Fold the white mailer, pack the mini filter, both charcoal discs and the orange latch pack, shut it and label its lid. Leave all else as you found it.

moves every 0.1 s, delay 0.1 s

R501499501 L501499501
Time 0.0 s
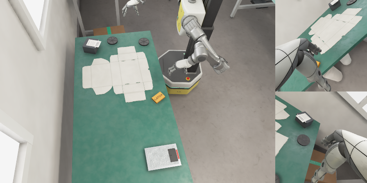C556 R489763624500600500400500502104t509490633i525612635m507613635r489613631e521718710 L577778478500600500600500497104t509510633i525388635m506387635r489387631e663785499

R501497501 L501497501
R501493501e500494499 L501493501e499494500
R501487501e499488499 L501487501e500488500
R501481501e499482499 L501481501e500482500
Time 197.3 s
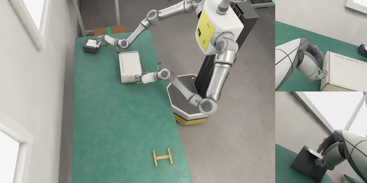C556 R419800573421559518443419513015t516535634i525567635m506566635r489565631e539760611 L507789479460564565585500553034t514474634i525425636m507424635r489424631e615767401

Rt501504500i500495500m500495500r500495500
Rt501504500i500495500m500495500r500495500
Rt501504500i500495500m500495500r500495500
Rt501504500i500495500m500495500r500495500
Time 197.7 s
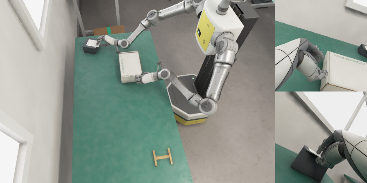C556 R419800573421559518443419513005t517540634i525562635m506560635r489559631e539760611 L507789479460564565585500553034t514474634i525425636m507424635r489424631e615767401

Rt501504500i500495500m501500500
Rt501505500i500495500
Rt501505499i499498499m500497499
Rt501512496i499495497m499495498r500498499
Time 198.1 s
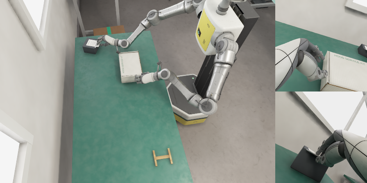C556 R419800573421558518443419513003t517540635i525558636m507560636r489556632e539760611 L507789479460564565585500553034t514474634i525425636m507424635r489424631e615767401

Rt502518493i498492496m499494498r500497499
Rt502518493i498491496m500494497
Rt501517493i498490496m500493497
Rt501515494r500496498
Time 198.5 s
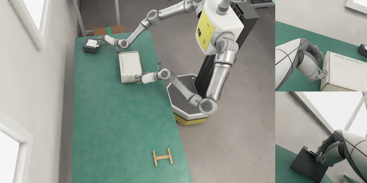C556 R419799573420558518444418513000t517544634i525558635m507559636r489556632e539760611 L507789479460564565585500553034t514474634i525425636m507424635r489424631e614767401

Rt501515495
Rt501515495
Rt501515495 L500499501499501500500t500499500i500503500m500502500r500501500
R501500500499499496500t501515494 L497498503496507500500t501496500i500506500m500506500r500504500
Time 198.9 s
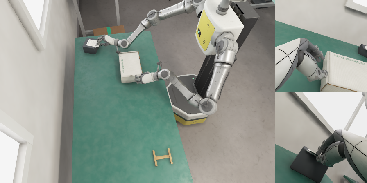C556 R419799573420558518444418513000t517544634i525557635m507558636r489556631e539760611 L507789479460564565585500552034t514474634i525425636m507424635r489424631e614767401

R502499500498499492500t501515494 L495497505492512499500t501492501i500509500m500509500r500508500
R508496499498500492500t500515494m499493497 L494496506490515499500t502490501i500506500m500510500r500510500
R515494498498500494500t500515495 L494496506490516499500t502490501i500506500m500506500r500510500
R523490495499500496500t500514494m500492496 L496496506490516499500t501496500i500505500m500505500r500504500
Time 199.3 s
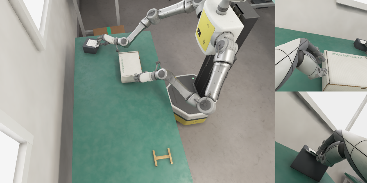C556 R420799573426565517436424514000t517544634i525558635m506559636r489556631e539758616 L504789480472572563593504536016t516466635i525433636m507434636r489433631e606755397

R526486495t500514495m500493497e503496517 L496495506489516500500t500498499i500502499m500501499r500503500
R528483494500500502500t500513495r500499500e504496517 L494496506489515499500t500498500i500502500m500502500
R530480494501500505500t499512495e505498516 L494497506490515499500t500498500i500501500
R531477494501500505500t499513495 L494497506490515499500
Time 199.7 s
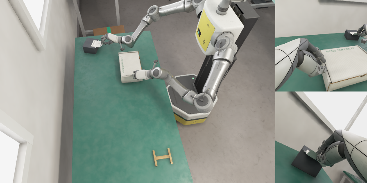C556 R430794571426566516436425514000t518545633i525557635m507557635r489553630e541757623 L503788482486581557599507515009t516462634i525437635m507437635r489437631e599745396

R530474494501500505500t499513495 L495496507490516499500
R527471494501500506500t499513495 L495496507490516499500e474465507
R525472493501500505500t499512495 L495496507489515499500e474464509
R524482487501498503500t499512495 L495497507489515499500e474467512
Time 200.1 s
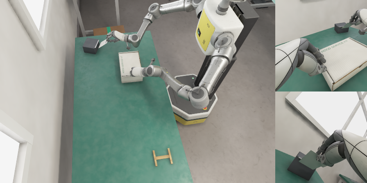C556 R444781568421559517443419512000t518545633i525557635m506557636r489553630e544755631 L500787485501590544599505488007t517461635i525438636m507438636r489437631e586727398

R524491479500496501500t499512495 L495497507490515499500e475469514
R528496472500494500500t499513496i498492497 L495497507490515500500e474470517
R532497467500493500500t499513495 L495497507490516500500e477473517
R534497465500493500500t498513495e499507490 L495496507492517502500e480478516
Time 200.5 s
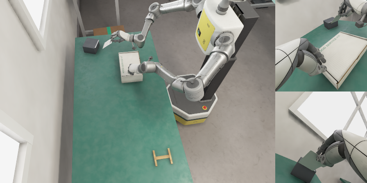C556 R455778558419558512443418508000t518545634i524557635m506557636r489553630e544757630 L498787487510595529594501465007t517461635i525438636m507438636r489437631e577714404

R534496464500493500500t498512495e498505488 L496496508495517503500e483481515
R534496463500492500500t498512495m500494496e499507486 L496497507496517504500
R534496463500492500500t498512495e499508485 L496498507496518504500
R535497464500492500500t498513496e498508483 L495498507496518504500
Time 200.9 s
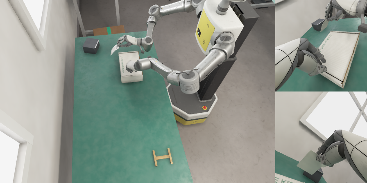C556 R470777541418558503442418502000t518545633i524557635m507556635r489553630e544760625 L496786490512598518581501442007t517461635i525438636m507438636r489437631e571707410

R534497465500493500500t498513495m499494497e498508482 L495497507496518504500
R533497466500493500500t497512496e498508481 L497497508496517504500
R531496467499493500500t497512495e499508481 L497497507496517505500
R526497473500494500500t497512495e499507483 L497498507496518504500
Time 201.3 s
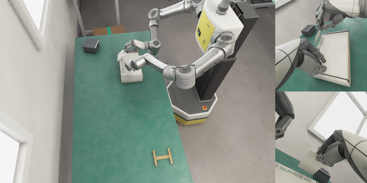C556 R483776528418557495443418496000t518545634i524557635m507557635r489553630e543763619 L494786492510599511565501424007t517461635i525438636m507438636r489437631e567705413

R520498479500495500500t497512495e499504487 L496498507496518504500
R511498489t497512495 L496498508496518504500
R504499497t497512495 L496498507496518504500
Rt497512496 L496498507496518504500
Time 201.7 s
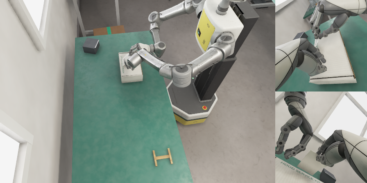C556 R491775518419557490443418492000t518545633i524557635m506556635r489553630e543765613 L491785494506600503543500410007t517461635i525438636m507438636r489437631e563708418

Rt496513496 L497498507496516504500
Rt496513496 L498498504497510503500
R501499501t496513495
Rt496512495
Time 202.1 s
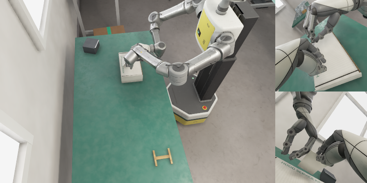C556 R491775518419558489443418493000t518545634i524557635m506556635r489553630e543765613 L489785497501600496521496402007t517461635i525438636m507438636r489437631e560711423

Rt496512495
Rt496512495
R502504501t495512495
R503510501t495512495
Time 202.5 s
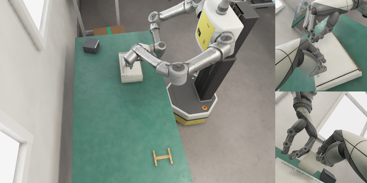C556 R491775518419558489443418493000t518545634i524557635m506556635r489553630e543766613 L489785497501600496521496402007t517461635i525438636m507438636r489437631e560711423

R502514500t495512495
R501514500t495512495i499492497
R506513501t495513496
R512512502t495513495e504505500 L501500503
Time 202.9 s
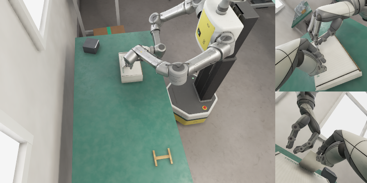C556 R492781518419557489443418493000t518544633i524556635m506556635r489553630e546769613 L489785496501600496522496402007t517461635i525438636m507438636r489437631e560711423

R515512502t495513495i499493497 L497503514
R515512502t494513495 L491508527
R512513503500500498500t494512495 L487512537500500500500e481510534
R509513503500500496500t494512495 L487514539
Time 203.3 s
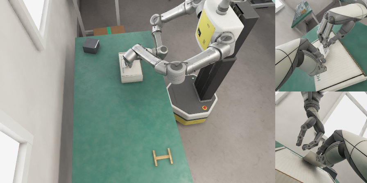C556 R498787519419558489443418492000t518544634i525556635m506556635r489553630e548772614 L486787504501600497522496402007t517461635i525438636m507438636r489437631e554714431

R508510501501500497500t494512495 L490516533
R506508500501500498500t494513495 L495517524
R504504500t494513495 L499515512
R502501500500500499500t494513495 L501511503
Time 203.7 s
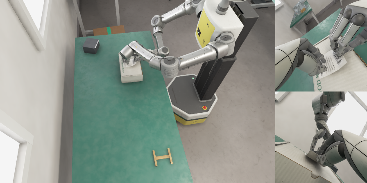C556 R500792519422561490439421492000t518544633i525556635m506556635r489553630e550774614 L482795517501600496522496402007t517461635i525438636m507438636r489437631e550719441

Rt494513495 L502507500
Rt494513495 L502508499
Rt494513495 Li500498501
Rt494513495 Li500497501
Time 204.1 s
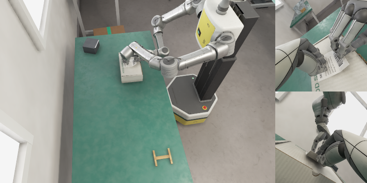C556 R500792519422562490439421492000t518544633i525556635m506556635r489553630e550774614 L482796518501600497522497402006t517461635i525440635m507439635r489437631e550720442

Rt494513495 Li500496501
Rt494513495 Lt500500499m500498500
Rt496510497i499495498m500496498 Li501495501
Rt498503499i500498499m500499499 Li501495502m500498501
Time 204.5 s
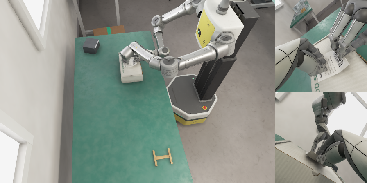C556 R500792520422562490439421492000t518544633i525556635m506556635r489553630e550774614 L482796518501600497522497402006t517461634i524440634m507439635r489437631e550720442

Rt500499500i500501500m500501500 Li501494502
Rr500501500 Lt500497499i500497501
Ri500502500m500501500r500502500 Lt501493498i499500500m500501500
Rt500500499m500502500 Lt501489497i499503499m500502499
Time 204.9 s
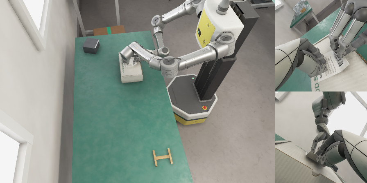C556 R500792519422562490439421492000t517542634i525557635m506557635r489553630e550774614 L482796517501600497522497402005t517461634i525440634m507439634r489437631e550720442

Rt500498499i500504500m500504500r500504500 Lt501490497
Rt499493499i500508500m500508500r500509500 Lt500494498
R502498499t498488500i500511501m500511501r500514501 Lt499508503i501496502m500497502
Rt498486500i500511501m500511501r500510500 Li501495502
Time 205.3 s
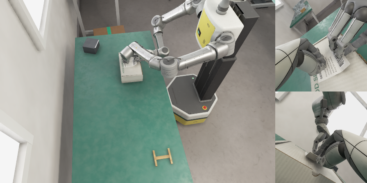C556 R500792520422562490439421492007t517538634i525561635m506561635r489558630e550774614 L482797518501600497522497402000t518453632i524442633m507441633r489437631e550720442

Rt498489500r500510501 Li501494503m500496503
Rt499492500 Lt499505501i501494503m500496502
R501499501500500499500 Lt499505501i502493503m500495502
R500497500501500492500t500498500e495495501 Lm500495502
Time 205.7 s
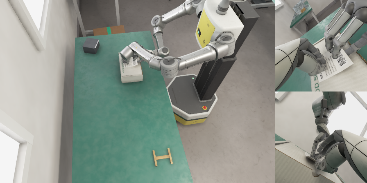C556 R500792519422562490439421492032t514524634i525572636m506572636r489572631e550774614 L482796517501600497522497402003t517460634i524441635m506440635r489437631e550720442

R500495500502500485500 L502506499i502492502
R501495501502500482500t500503500 Lt500503500i501492502
R502498501502500482500t501506501 Lm500496502
R505499501502500485500e496494499 Li501491503m500496503
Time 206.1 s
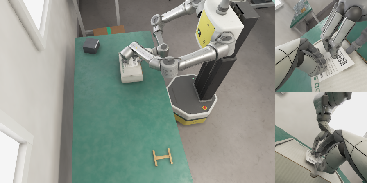C556 R501791519437577491424436490032t514524634i525572636m506572636r489573632e548772614 L482796517500600497522497402006t517461634i525440635m506438635r489437631e550720442

R508499501502500490500t501504500
R510498501501500495500 Lt500500501
R512499502 Lt500498500i502490502
R508499501 Lm500495502
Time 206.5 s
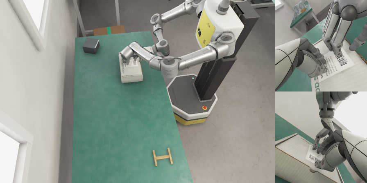C556 R505791520447585493416447489027t515529634i525572636m506572636r489573632e548772614 L482796517500600497522497402008t516463635i525440635m506438635r489437631e550720442

Li502489502
Lm501495503
Lt500499500
R503500502
